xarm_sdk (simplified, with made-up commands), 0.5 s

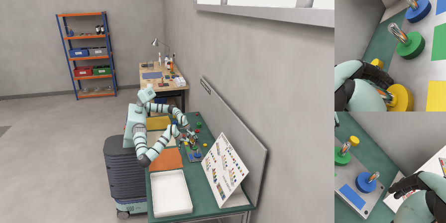R 439 -391 132, 0 0 -100, 100 0 0, 74, tips 12 -4 105, 18 82 106, 3 83 105. L 540 -155 26, 1 0 -100, -76 65 0, 61, tips 13 -3 105, 18 -76 105, 3 -76 105. Base. Camera 188 -1733 1131, 8 89 -45, 99 -12 -4
right.set_servo_cartesian([438.5, -390.9, 132.2, -179.8, 0.0, 89.8])
right.set_gripper_position(783)
right.move_thumb(12.2, -4.3, 104.5)
right.move_index(17.8, 82.4, 105.8)
right.move_middle(3.1, 82.8, 105.4)
left.set_servo_cartesian([539.8, -155.0, 25.7, -179.8, 0.4, -130.5])
left.set_gripper_position(640)
left.move_thumb(12.9, -2.5, 104.5)
left.move_index(17.8, -75.7, 105.4)
left.move_middle(3.5, -75.9, 105.2)
base.move(0.0, 0.0, 0.0)

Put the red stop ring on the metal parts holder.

right.set_servo_cartesian([438.5, -391.0, 132.1, -179.8, 0.0, 89.8])
right.set_gripper_position(786)
right.move_thumb(12.2, -4.0, 104.5)
right.move_index(17.8, 81.6, 105.8)
right.move_middle(3.2, 82.3, 105.3)
left.set_servo_cartesian([540.6, -154.3, 70.1, -179.8, 0.4, -130.5])
left.set_gripper_position(644)
left.move_thumb(12.9, -1.9, 104.5)
left.move_index(18.2, -76.0, 105.4)
left.move_middle(3.6, -75.8, 105.2)
base.move(0.1, -0.1, 0.0)
